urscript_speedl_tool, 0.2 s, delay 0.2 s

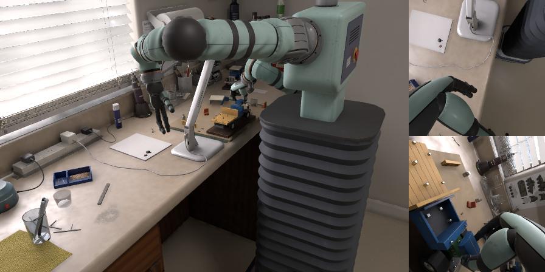R 136 514 1417, 20 93 32, -85 1 53, 17, tips 12 19 104, 12 61 105, 5 37 56. L -114 381 909, 39 57 -72, 27 -82 -50, 81, tips 13 10 103, 18 -89 104, 3 -90 105. Base. Camera 612, -2 43 90, 100 4 0

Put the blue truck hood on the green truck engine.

speedl(in_tool([0.009, -0.008, 0.000, -0.07, 0.01, -0.04]), a=5) # right
rq_move(248) # right
set_thumb([0.000, 0.000, 0.000]) # right
set_index([0.000, 0.000, 0.000]) # right
set_middle([0.000, 0.000, 0.000]) # right
speedl(in_tool([0.000, 0.000, 0.000, 0.00, 0.00, 0.00]), a=5) # left
rq_move(0) # left
set_thumb([0.000, 0.000, 0.000]) # left
set_index([0.000, 0.000, 0.000]) # left
set_middle([0.000, 0.000, 0.000]) # left
set_base([0.000, 0.000, 0.00])
